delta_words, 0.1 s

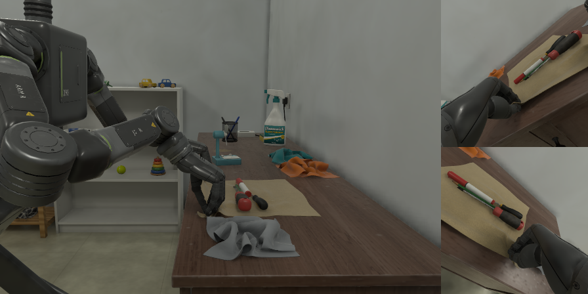R -25 292 791, 3 100 0, 100 -3 3, 0, tips 13 42 124, 21 47 125, 4 48 125, -12 47 121, -28 49 109. L -51 285 1043, 31 95 1, -95 31 -3, 0, tips 15 -42 125, 22 -55 127, 3 -48 126, -13 -47 122, -27 -49 110. Base. Camera 1108, 0 18 98, 100 -1 0

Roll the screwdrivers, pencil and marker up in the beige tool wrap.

R right 2 down 4 near 1 tipaway 0 open 1t504511497i499494498m500499500r500500500l500500500 L right 0t501477491i498515494m501507496r500499500l500500500
